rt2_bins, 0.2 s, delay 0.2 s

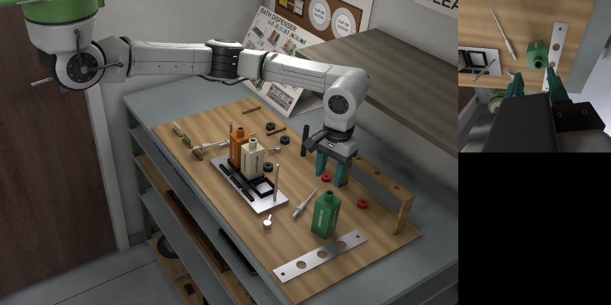R 818 -310 204, 0 1 -100, 27 -96 -1, 44. Base. Camera 154 -934 950, 41 68 -61, 86 -51 0

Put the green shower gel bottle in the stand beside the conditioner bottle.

0 128 127 126 128 128 128 136 128 128 128
